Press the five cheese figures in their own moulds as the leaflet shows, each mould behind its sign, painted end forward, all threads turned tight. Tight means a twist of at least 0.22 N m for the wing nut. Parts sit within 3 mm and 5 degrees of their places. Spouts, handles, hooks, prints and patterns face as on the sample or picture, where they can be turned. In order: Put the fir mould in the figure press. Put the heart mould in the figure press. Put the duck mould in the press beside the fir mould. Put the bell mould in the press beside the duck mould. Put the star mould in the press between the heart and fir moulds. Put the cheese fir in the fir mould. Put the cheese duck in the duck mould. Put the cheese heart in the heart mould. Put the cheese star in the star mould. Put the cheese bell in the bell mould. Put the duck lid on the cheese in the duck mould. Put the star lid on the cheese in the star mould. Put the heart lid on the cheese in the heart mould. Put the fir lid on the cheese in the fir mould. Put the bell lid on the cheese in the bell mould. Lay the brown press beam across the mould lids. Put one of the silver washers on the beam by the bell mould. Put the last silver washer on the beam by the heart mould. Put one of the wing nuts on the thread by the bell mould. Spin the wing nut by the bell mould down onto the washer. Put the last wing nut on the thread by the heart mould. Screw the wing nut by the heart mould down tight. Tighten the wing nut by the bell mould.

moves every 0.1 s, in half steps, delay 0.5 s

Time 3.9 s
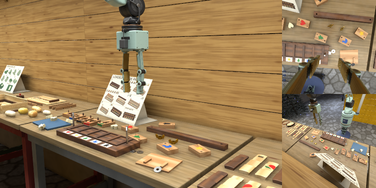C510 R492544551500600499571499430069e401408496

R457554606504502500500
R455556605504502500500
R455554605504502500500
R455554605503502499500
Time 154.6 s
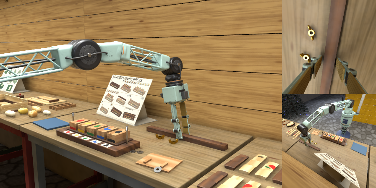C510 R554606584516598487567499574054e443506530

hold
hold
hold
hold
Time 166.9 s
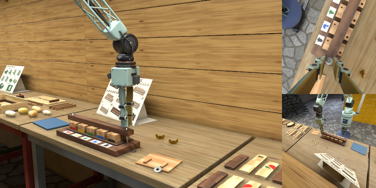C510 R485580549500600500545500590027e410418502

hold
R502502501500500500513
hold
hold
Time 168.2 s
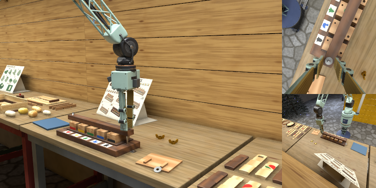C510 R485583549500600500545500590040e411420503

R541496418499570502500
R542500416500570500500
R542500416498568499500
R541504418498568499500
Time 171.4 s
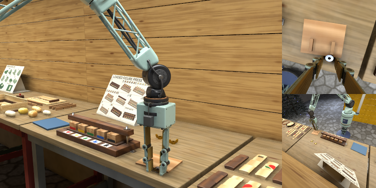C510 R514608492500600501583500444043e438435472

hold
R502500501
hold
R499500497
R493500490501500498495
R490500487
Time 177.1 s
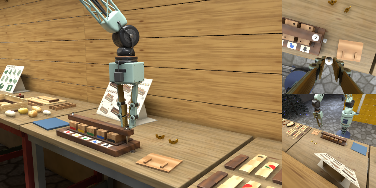C510 R486573526501600499582498443028e407409488

R417500599
R417500599
R418500601
R418500601
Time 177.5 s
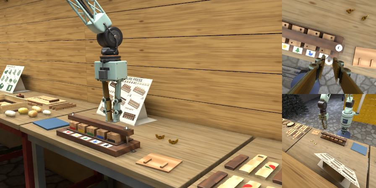C510 R468573547501600499582498443028e397407500

R417502599
R417502599
R416502600
R418502599
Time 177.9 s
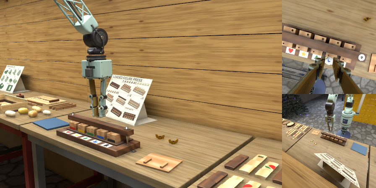C510 R450573568501600499582498443028e387407511

R424504591
R433506582
R446510568
R457514551
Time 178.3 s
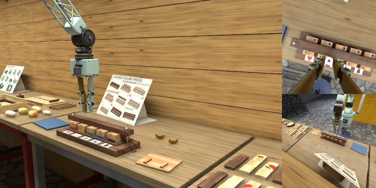C510 R432573590501600499582498443028e377408523

R473516532
R486514516
R496510505
hold
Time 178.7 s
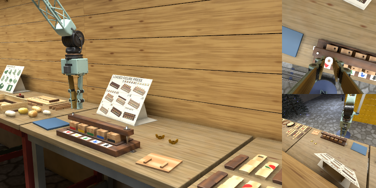C510 R415573609501600498582498443028e368412534

hold
hold
R501508503
R501516503
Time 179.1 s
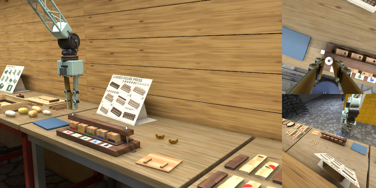C510 R409576617500600499582499443028e365415539

R501520503
R502516501
R500514500
R500516500
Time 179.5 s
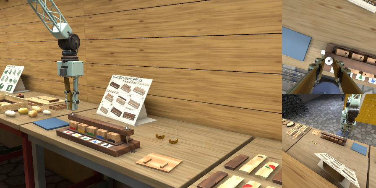C510 R409576617500600500582500443028e365415539

R500516500
R500516500
hold
hold
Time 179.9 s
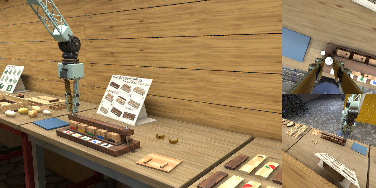C510 R409580618500600500582500443028e366417541

hold
hold
R500500500500500500511
hold
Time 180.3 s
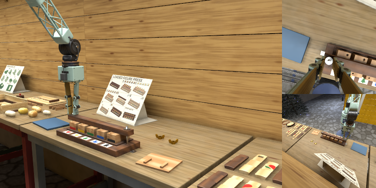C510 R409583618500600500582500443028e367418542

hold
hold
hold
hold
R500494500
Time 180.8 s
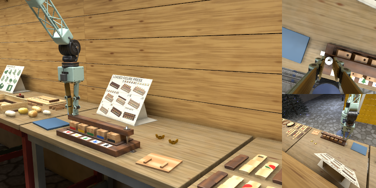C510 R409584618500600500582500443028e367418542

R503482499
R518468493500502500500
R545462483500508500500
R574466472500514500500
R600478462500518500500
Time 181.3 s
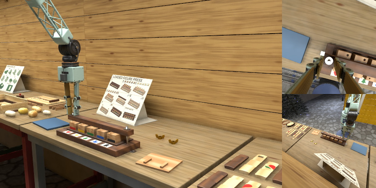C510 R409584618500600500582500443040e367418542

R615490457500520500500
R619498455500520500500
R618498456500520500500
R616500456499520497500
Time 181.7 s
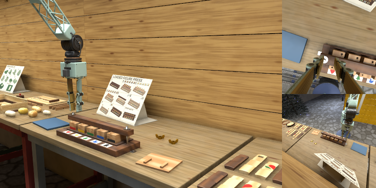C510 R415577615500600500580500440040e368416539

R619502455499520497500
R617500454499520497500
R619502455500520496500
R618504456500520496500
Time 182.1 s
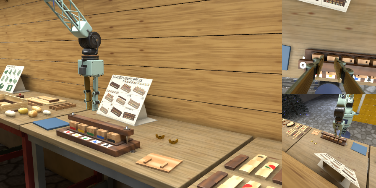C510 R440574606499600500570501429040e381418533

R616500456500520496500
R618502456500520496500
R615500457499520497500
R618502456499520497500
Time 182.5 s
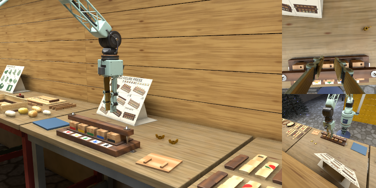C510 R466574596498600500559501419040e396424527

R616504456500520496500
R616504456500520496500
R615512457500520496500
R615528459500520496500
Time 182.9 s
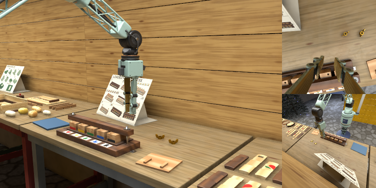C510 R491574586498600500546501411040e410432522

R602550462500518496500
R584576470500514496500
R556588481500510496500
R533584491501506494500
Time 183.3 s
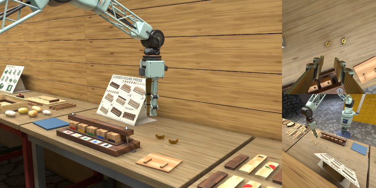C510 R517575576498600500531501405040e425445517

R514564498
R504542502
R498524504
hold
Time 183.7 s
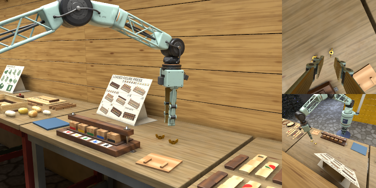C510 R537587569498600500519500402040e439465513

hold
hold
hold
hold
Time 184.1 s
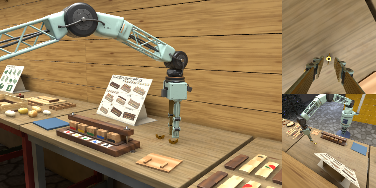C510 R540599568499600500518500402040e444475513

R500508500500500500495
R500518500
R500530500
R500534500
R500528500
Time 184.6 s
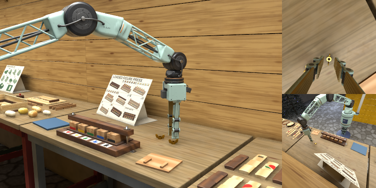C510 R540600568500600500518500402040e443474514

R500516500
R500506500
hold
hold
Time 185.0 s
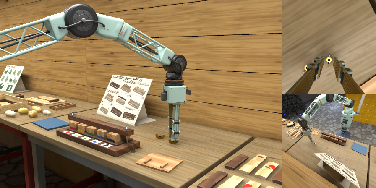C510 R540603568500600500518500402035e444476514

hold
R500500500500500500477
hold
hold
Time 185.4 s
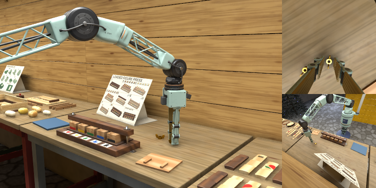C510 R540608568500600500518500402035e445478515

hold
hold
hold
R499494502
R497482501
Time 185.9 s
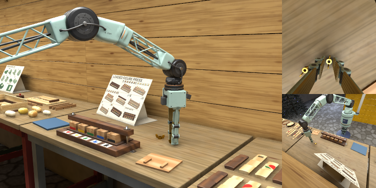C510 R540608568500600500518500402023e445478515

R483464494
R461446485
R437436479
R420436473
R409440468
